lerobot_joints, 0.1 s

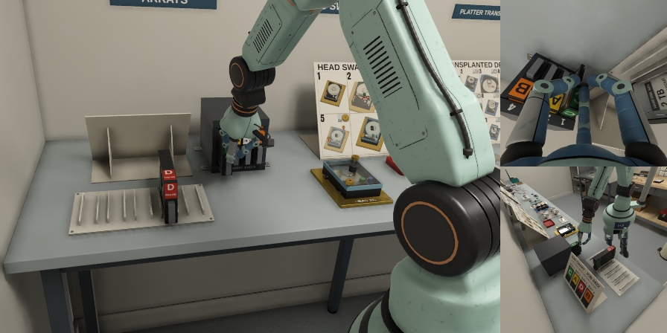R joints 41 27 105 -2 21 -71, 408 -400 104, 21 -31 -93, 84 55 1, 12, tips 0 -15 147, 13 7 147, -11 7 146. Torso joints 280. Camera 111 519 560, 24 -86 -45, -95 -30 7
{"j1.pos": 41.2, "j2.pos": 27.5, "j3.pos": 104.6, "j4.pos": -2.4, "j5.pos": 20.8, "j6.pos": -71.1, "grip.pos": 9, "thumb_x.pos": 0.0, "thumb_y.pos": -15.1, "thumb_z.pos": 146.7, "index_x.pos": 12.6, "index_y.pos": 7.4, "index_z.pos": 146.6, "middle_x.pos": -10.7, "middle_y.pos": 7.3, "middle_z.pos": 145.7, "t1.pos": 279.7}

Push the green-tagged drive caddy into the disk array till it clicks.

{"j1.pos": 42.1, "j2.pos": 31.7, "j3.pos": 97.6, "j4.pos": -3.1, "j5.pos": 21.2, "j6.pos": -70.8, "grip.pos": 11, "thumb_x.pos": 0.0, "thumb_y.pos": -15.1, "thumb_z.pos": 146.9, "index_x.pos": 13.1, "index_y.pos": 7.9, "index_z.pos": 146.6, "middle_x.pos": -16.2, "middle_y.pos": 8.1, "middle_z.pos": 147.6, "t1.pos": 279.7}
